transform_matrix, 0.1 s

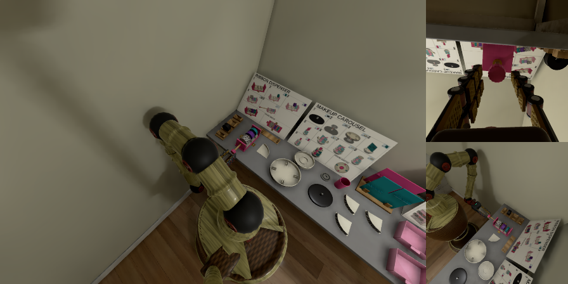R 309 -277 50, 3 -100 0, 99 3 -12, 46. Base. Camera 29 142 931, 40 -39 -83, -69 -72 0
matrix: -0.120 0.992 0.032 0.309 -0.001 0.032 -0.999 -0.277 -0.993 -0.120 -0.003 0.050; gripper: 0.046
base: 0.000 0.000 0.000

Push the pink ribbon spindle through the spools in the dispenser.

matrix: -0.120 0.992 0.033 0.309 -0.002 0.033 -0.999 -0.296 -0.993 -0.120 -0.002 0.048; gripper: 0.022
